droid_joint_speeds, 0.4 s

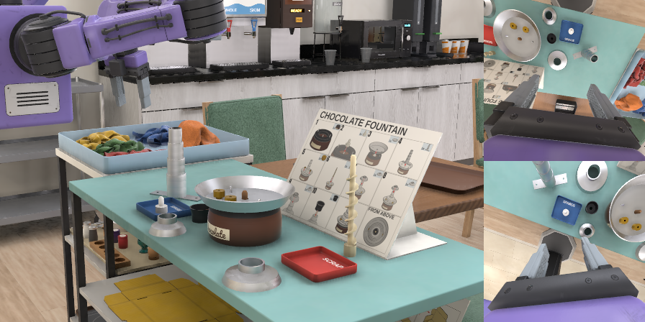R joints 104 35 90 136 -57 -100 -78, 320 -31 309, 19 11 -98, 51 -86 0, 64. L joints 144 -10 35 60 19 -102 67, 534 -11 462, 0 0 -100, 0 100 0, 94. Torso joints 823. Base. Camera -310 -1543 537, 51 83 -23, 85 -53 0

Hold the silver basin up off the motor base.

[0.00, 0.01, 0.01, 0.02, 0.01, 0.00, 0.01, 0.32, 0.01, 0.00, 0.00, 0.00, 0.00, 0.00, 0.00, 0.00, -0.001, 0.000, 0.000, 0.000]
